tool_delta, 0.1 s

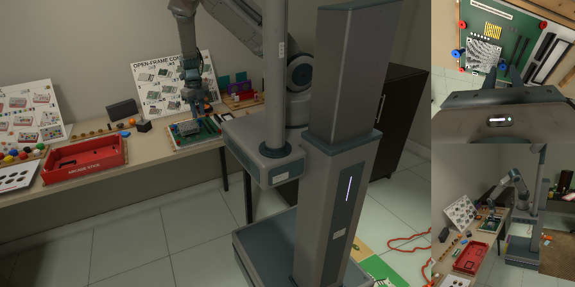R -120 443 974, 0 100 0, 75 0 66, 30. Base. Camera 544, -6 52 85, 99 11 0

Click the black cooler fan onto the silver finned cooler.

R515514484500500452531 B500500500
